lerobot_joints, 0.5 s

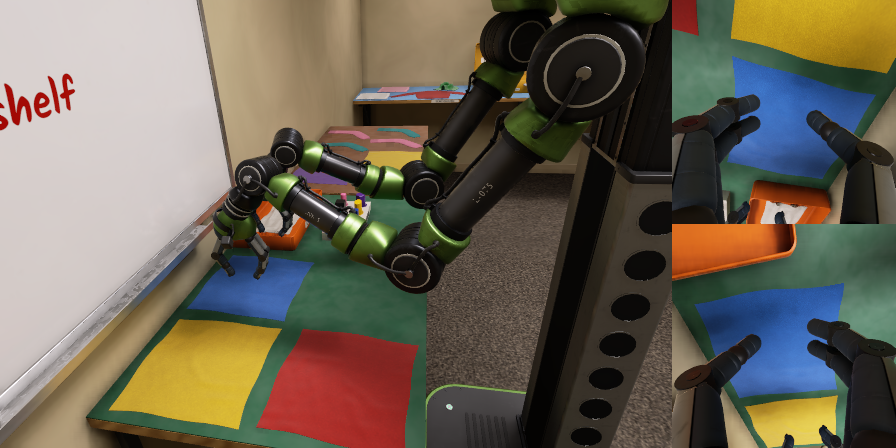R joints -15 26 91 -14 -79 -161, 657 -86 118, 0 -1 -100, -100 9 0, 45, tips 0 -31 145, 12 31 147, -12 31 146. L joints -13 25 92 -13 -80 -162, 654 111 116, -1 -1 -100, 99 11 -1, 45, tips 0 31 145, 12 -31 146, -12 -31 146. Torso joints 599. Base. Camera 273 817 614, 20 -87 -46, -98 -20 -6
{"right_j1.pos": -15.4, "right_j2.pos": 26.1, "right_j3.pos": 90.9, "right_j4.pos": -13.5, "right_j5.pos": -78.9, "right_j6.pos": -161.4, "right_grip.pos": 36, "right_thumb_x.pos": 0.0, "right_thumb_y.pos": -31.4, "right_thumb_z.pos": 145.4, "right_index_x.pos": 11.5, "right_index_y.pos": 30.5, "right_index_z.pos": 146.7, "right_middle_x.pos": -11.5, "right_middle_y.pos": 30.6, "right_middle_z.pos": 146.4, "left_j1.pos": -13.4, "left_j2.pos": 25.4, "left_j3.pos": 91.9, "left_j4.pos": -12.6, "left_j5.pos": -79.7, "left_j6.pos": -162.1, "left_grip.pos": 36, "left_thumb_x.pos": 0.0, "left_thumb_y.pos": 31.2, "left_thumb_z.pos": 145.3, "left_index_x.pos": 11.5, "left_index_y.pos": -31.1, "left_index_z.pos": 146.4, "left_middle_x.pos": -11.5, "left_middle_y.pos": -30.8, "left_middle_z.pos": 146.5, "t1.pos": 599.2, "forward.pos": 0.0, "left.pos": 0.0, "turn_left.pos": 0.0}

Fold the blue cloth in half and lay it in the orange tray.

{"right_j1.pos": -15.5, "right_j2.pos": 26.1, "right_j3.pos": 90.9, "right_j4.pos": -13.6, "right_j5.pos": -78.9, "right_j6.pos": -161.3, "right_grip.pos": 36, "right_thumb_x.pos": 0.0, "right_thumb_y.pos": -31.5, "right_thumb_z.pos": 145.3, "right_index_x.pos": 11.5, "right_index_y.pos": 30.3, "right_index_z.pos": 146.7, "right_middle_x.pos": -11.5, "right_middle_y.pos": 30.5, "right_middle_z.pos": 146.4, "left_j1.pos": -13.3, "left_j2.pos": 25.4, "left_j3.pos": 92.0, "left_j4.pos": -12.5, "left_j5.pos": -79.7, "left_j6.pos": -162.2, "left_grip.pos": 36, "left_thumb_x.pos": 0.0, "left_thumb_y.pos": 31.5, "left_thumb_z.pos": 145.4, "left_index_x.pos": 11.5, "left_index_y.pos": -31.0, "left_index_z.pos": 146.4, "left_middle_x.pos": -11.5, "left_middle_y.pos": -30.7, "left_middle_z.pos": 146.5, "t1.pos": 599.2, "forward.pos": 0.0, "left.pos": 15.0, "turn_left.pos": 0.0}
